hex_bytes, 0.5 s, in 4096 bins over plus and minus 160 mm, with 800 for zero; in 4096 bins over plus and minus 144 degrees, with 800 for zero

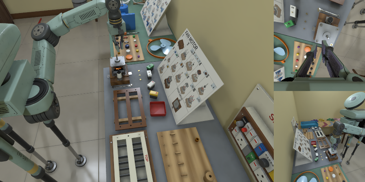R -119 584 845, 1 100 1, -92 1 -40, 14. Base. Camera 770, -3 75 66, 100 4 0

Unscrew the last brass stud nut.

738A399A97FD800A42E19800800800
